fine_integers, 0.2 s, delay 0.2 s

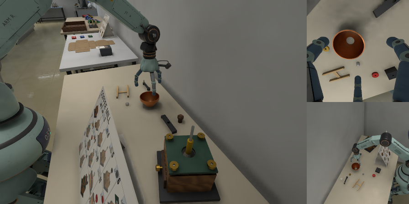R 561 61 908, -1 -1 -100, -91 -41 1, 128, tips 0 -72 147, 62 36 147, -62 36 146. Base. Camera 314 -606 1303, 30 76 -57, 93 -37 -1
56112,6051,90835,26271,-17050,5,12835,0,-7230,14665,6231,3626,14710,-6248,3603,14642,0,0,0

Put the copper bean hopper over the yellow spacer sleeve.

56854,9474,85558,26354,-17085,12,12855,0,-7227,14667,6257,3653,14702,-6276,3570,14708,0,-11,0
